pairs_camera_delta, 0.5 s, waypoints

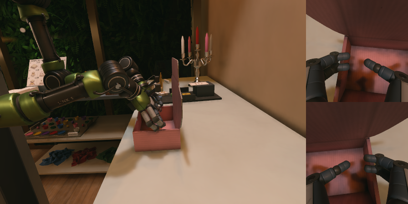R 32 81 573, 63 76 16, -5 25 -97, 28, tips 0 -23 129, 12 22 131, -12 22 126. L 34 31 727, 64 71 30, 1 38 -93, 29, tips 0 24 129, 12 -23 131, -12 -22 126. Base. Camera 331, -8 -95 -31

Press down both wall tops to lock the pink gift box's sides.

R: position x=-2 y=+12 z=+4 rotation rx=+1.4 ry=-0.2 rz=+0.6 grip=+1 thumb thumb_x=+0 thumb_y=+0 thumb_z=+0 index index_x=+0 index_y=+0 index_z=+0 middle middle_x=+0 middle_y=+3 middle_z=+11 | L: position x=-3 y=+12 z=+4 rotation rx=-1.7 ry=-0.3 rz=+0.7 grip=+1 thumb thumb_x=+0 thumb_y=+0 thumb_z=+1 index index_x=+0 index_y=+0 index_z=+0 middle middle_x=+0 middle_y=-3 middle_z=+10 | base forward=+0 left=+0 turn_left=+0.0
